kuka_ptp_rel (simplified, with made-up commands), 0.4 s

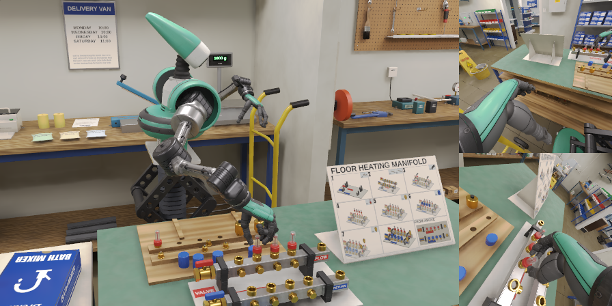R joints -50 50 89 59 91 -89 -71, 68 -769 148, -1 0 -100, 100 0 -1, 21, tips 15 28 124, 24 64 125, 6 65 125, -10 40 66, -22 39 59. L joints 45 45 -33 129 89 -76 27, 336 21 263, -39 -38 -84, -66 75 -3, 96, tips 15 12 123, 21 -106 124, 4 -106 125, -13 -107 122, -28 -104 102. Torso joints 297. Base. Camera -313 -1709 724, 29 90 -31, 95 -30 1

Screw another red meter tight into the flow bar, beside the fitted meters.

R: PTP_REL {A1 0.19, A2 3.32, A3 -0.41, A4 -5.66, A5 1.03, A6 -3.48, A7 -7.38}
R: GRIP(21.0)
L: PTP_REL {A1 0.09, A2 -0.10, A3 -0.10, A4 -0.06, A5 -0.08, A6 -0.03, A7 0.06}
